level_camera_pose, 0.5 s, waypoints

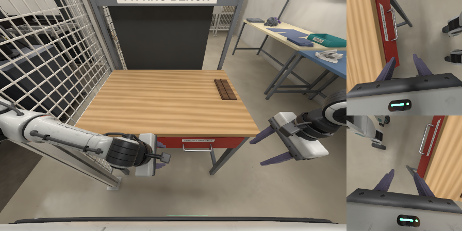R 327 420 186, -10 99 8, -9 -8 99, 70. L -48 496 203, 27 90 34, 0 35 -94, 63. Base. Head 0 49. Camera 1372, 0 75 66, 100 0 0
R582605296490599508491492599070 L488624301527590534500535406063 B500500500 E500500

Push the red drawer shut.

L476616296521594526500526404070
